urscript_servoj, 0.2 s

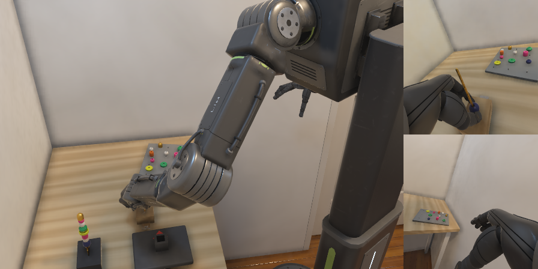R joints -46 14 4 131 61 -37 -32, 279 -142 206, 19 47 -86, 91 25 34, 81, tips 13 -10 103, 18 89 104, 3 90 105, -11 90 102, -24 88 86. L joints -25 47 -10 84 88 -15 -15, 338 380 52, 8 -40 -91, -98 -19 0, 8, tips 13 -25 104, 13 -54 105, 6 -37 54, -8 -35 49, -18 -35 44. Torso joints 904. Base. Camera -451 785 882, 65 -51 -57, -62 -78 -1
servoj([-0.8030, 0.2400, 0.0680, 2.2804, 1.0585, -0.6543, -0.5588]) # right
rq_move(0) # right
set_thumb([0.013, -0.010, 0.103]) # right
set_index([0.018, 0.089, 0.104]) # right
set_middle([0.003, 0.090, 0.105]) # right
set_ring([-0.011, 0.090, 0.102]) # right
set_little([-0.024, 0.088, 0.086]) # right
servoj([-0.4433, 0.8256, -0.1772, 1.4657, 1.5381, -0.2533, -0.2623]) # left
rq_move(228) # left
set_thumb([0.013, -0.025, 0.104]) # left
set_index([0.013, -0.054, 0.105]) # left
set_middle([0.006, -0.037, 0.054]) # left
set_ring([-0.008, -0.035, 0.049]) # left
set_little([-0.018, -0.035, 0.044]) # left
set_torso([0.904])
set_base([0.000, 0.000, 0.0000])

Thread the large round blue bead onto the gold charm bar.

servoj([-0.8028, 0.2396, 0.0681, 2.2807, 1.0574, -0.6553, -0.5575]) # right
servoj([-0.4462, 0.8267, -0.1738, 1.4665, 1.5436, -0.2542, -0.2664]) # left
rq_move(222) # left
set_thumb([0.013, -0.023, 0.104]) # left
set_index([0.013, -0.056, 0.105]) # left
set_middle([0.006, -0.038, 0.055]) # left
set_little([-0.018, -0.035, 0.043]) # left
set_base([0.000, 0.000, -0.0001])
